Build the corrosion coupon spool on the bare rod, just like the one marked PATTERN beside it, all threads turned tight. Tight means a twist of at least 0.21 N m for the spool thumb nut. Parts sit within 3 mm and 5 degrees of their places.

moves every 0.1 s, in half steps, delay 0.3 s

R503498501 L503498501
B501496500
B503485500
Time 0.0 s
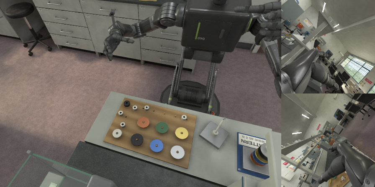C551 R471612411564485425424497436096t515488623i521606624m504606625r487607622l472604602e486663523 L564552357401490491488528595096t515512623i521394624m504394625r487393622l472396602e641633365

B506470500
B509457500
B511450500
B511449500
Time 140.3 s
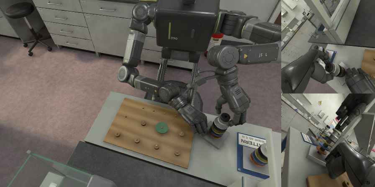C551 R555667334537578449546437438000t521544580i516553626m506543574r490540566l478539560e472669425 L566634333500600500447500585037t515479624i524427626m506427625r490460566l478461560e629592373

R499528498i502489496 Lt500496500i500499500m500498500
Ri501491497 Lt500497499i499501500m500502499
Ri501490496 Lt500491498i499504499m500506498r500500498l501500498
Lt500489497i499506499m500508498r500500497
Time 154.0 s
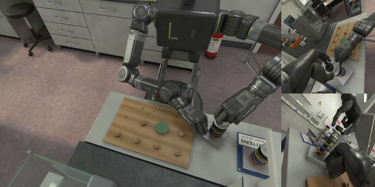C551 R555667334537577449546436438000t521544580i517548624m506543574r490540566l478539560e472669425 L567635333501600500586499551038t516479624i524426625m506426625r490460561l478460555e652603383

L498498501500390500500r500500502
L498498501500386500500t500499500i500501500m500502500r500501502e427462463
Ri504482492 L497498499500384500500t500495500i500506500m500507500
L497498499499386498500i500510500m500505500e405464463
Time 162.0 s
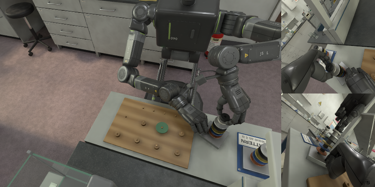C551 R555667334538577449546436438000t521544580i517548625m506543574r490540566l478539560e472670425 L567634333500600500447500585027t515475625i524432626m506432626r490460566l478461559e631589374

L498500501500528500500r500500497l501499497
L498500501500574500500t502484496i499510498m499509497r500500497
L500498500500604500500t501484496m500509497l500500498e588522536
Ri502488495 L500498500500614500500r500500497l500500498
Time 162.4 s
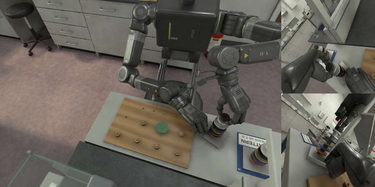C551 R555667334538577449546437438000t521544580i517548625m506543574r490540566l478539560e472670425 L567635334500600500449500586025t515473624i524433625m506433625r490460563l479460557e630589374

L498500501500612500500
L498500501500608500500i498510497r500499497l500499498e561532534
L498500501501602502500
L498500501501600502500r500499498l500499498
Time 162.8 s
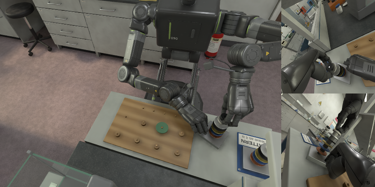C551 R556667334538577449546437438000t521544580i517548624m506543574r490540566l478539560e472669425 L567635333501600501518499598024t516473624i524433626m506434625r490460560l479460554e645593380

L498500501501598502500
L498498501500598500500r500499498l500499498
L498500501500600500500e466530470
L498500501502604499500
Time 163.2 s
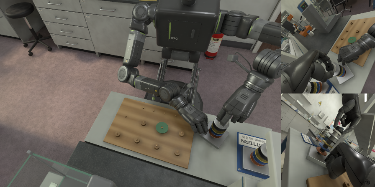C551 R556667334538577449546437438000t521544580i517548624m506543574r490540566l478539560e472669425 L567635333501600500579500562024t516473624i524433626m506434625r490459558l478459552e653600384

L499500503502612499500t500485496m500508497r500499500
L498500501500616500500t500493498i499505499m500504499
L498500501500616500500t501500500i500499500m500500501r500501500
L499498503500558500500t501501500m500499500r500501500e451494479
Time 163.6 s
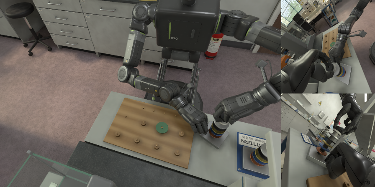C551 R556667334537577449546437438000t521544580i517548624m506543574r490540566l478539560e472669425 L567635333501600500600499494024t516473624i524433626m506434625r490458556l478458551e647605379

L499500503500470500500t500501500i500498500m500498500
L503500501499406498500t499501500i500497500m500497500
L503500501500386500500t500502500i500496500m500496500e590496548
L500498500498386501500t500503500i500495500m500495500r500501502l501502502
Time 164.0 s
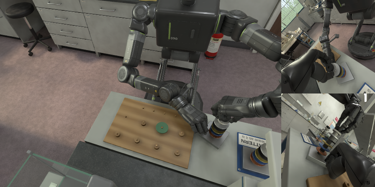C551 R555667334538577449546437438000t521544580i517548624m506543574r490540566l478539560e472669425 L567635333500600500582500442028t516476624i524432626m506433625r490458556l478458551e631606371

L498498501498392501500i500497500r500501506l500501503
L496498501498398501500t499502500r500501505l501502506
L496498501499402503500l500501503e524472523
L498498501501402502500m501500500r500500502l501502503
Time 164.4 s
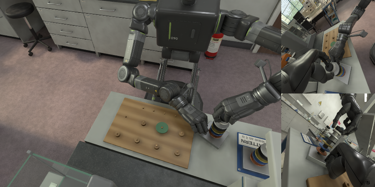C551 R555667334537577449546437438000t521544580i517548624m506543574r490540566l478539560e472669425 L567635333501600500599499516036t516478624i524427626m506428625r490459557l478459552e648605379

L497498499501400502500r500500502l501501503
L496500500500396500500r500500502
Ri502489496 L496498500500390500500r500500502
L497500499500386500500t500499500i500502500m500502500r500500503l500500501e429466462
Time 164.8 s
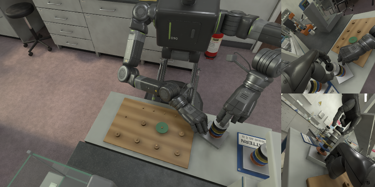C551 R555667334537577449546437438000t521544580i517548625m506543574r490540566l478539560e472669425 L567635334500600500565499576038t515480624i524427626m506427626r490460562l479461557e653601384

L497498499500384500500t500495500i500506500m500506500
Ri501491496 L497500499501384497500e404466461
L497498499501416497500t500495500i500506500m500506500e423466475
L498498501501460497500t500496500i500501500m500505500
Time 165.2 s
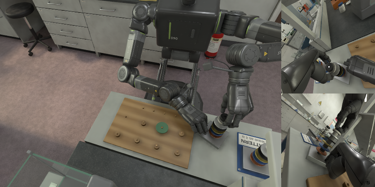C551 R555667334537577449546437438000t521544580i517547624m506543574r490540566l478539560e472669425 L567635334499600500492500600036t515479624i524428626m507428626r490460566l479461559e644595379

Lt500498499i500502499m500502499
Lt501492498i499504499m499505498r500500498l500499499
Lt502486496i499508498m499508496r500500497l501500497
Lt502483496i499509498m499509497l501500497
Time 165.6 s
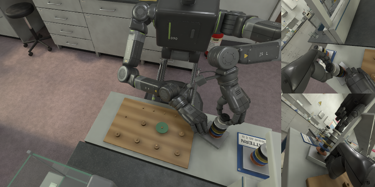C551 R555667334538577449546437438000t521544580i517547624m506543574r490540566l478539560e472669425 L567635333500600500447500585028t515475625i524432626m507432626r490460566l479461559e630589374

Lm500509497r500500497l501500497
L498498501500532500500r500500497
L498500501500578500500l500500498
L501500502500606500500r500500497l500500498
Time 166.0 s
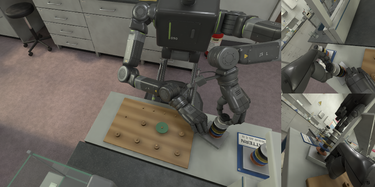C551 R555667334537577449546437438000t521544580i517547624m506543574r490540566l478539560e472669425 L567635333500600500447500585025t515473624i524434625m506433625r490460563l479461556e630589374

Ri501492497 L501500502500614500500e590532541
L498500501500612500500i499509498r499500497l500499498
L498500501501608502500
L498500501501602502500
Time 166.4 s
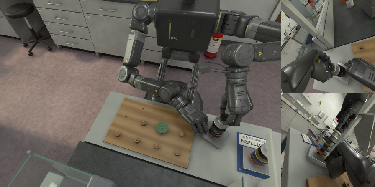C551 R555667334537577449546437438000t521544580i517547624m506543574r490540566l478539560e472669425 L567635334501600501499499600025t516473624i524433625m507434625r491460560l479461554e641593377

Ri501492497 L498500501501598502500t500484496r500499499l500499499e522522513
L498500501500598500500
L498500501500598500500e484534483
L498500501500602500500i498509497r500499499l500499499
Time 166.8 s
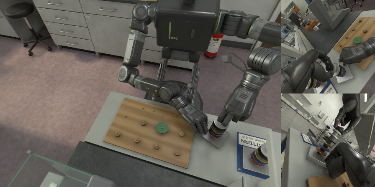C551 R555667334537577449546437438000t521544580i517547624m506543574r490540566l478539560e472669425 L567635333501600500568499573025t516473624i524433626m507433625r490460558l479460552e652599384

L500500500500606500500
L498500501500612500500t501486496i499508498
L498500501500616500500t500494499i500504500m500504499
L498500501500614500500t500501500i501500500m500499500r500501501l500501501e401494454
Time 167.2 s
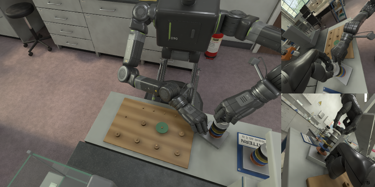C551 R555667334537577449546437438000t521544580i517548625m506543574r490540566l478539560e472670425 L567635333501600500599499511025t515473624i524434625m507433626r490459557l478459551e650605381

L498500501500552500500i500499500
L498500501499464498500t500501500i500498500m500498500
L503498501499402498500t500501500i500497500m500497500
L503498501500384500500t500503500i500496500m500496500e590494548
